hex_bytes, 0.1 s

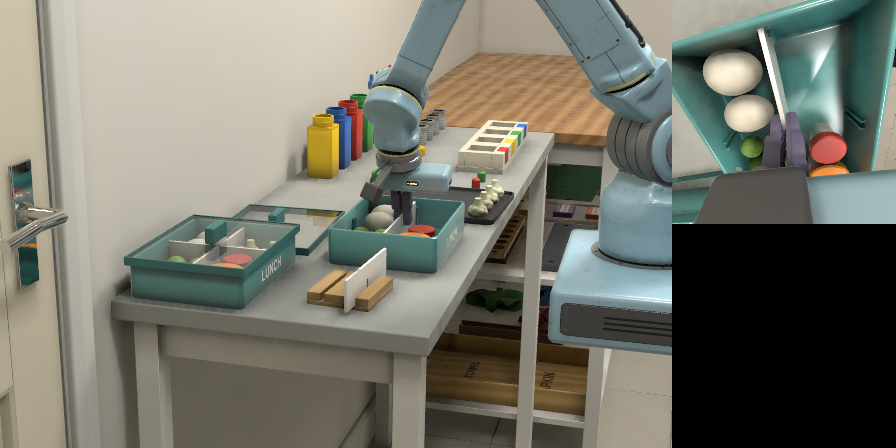R 105 469 1685, 8 97 22, 95 -1 -30, 2. Base. Camera 516, 0 28 96, 100 0 0

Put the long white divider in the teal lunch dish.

7FE80180A800800800FFF800800800
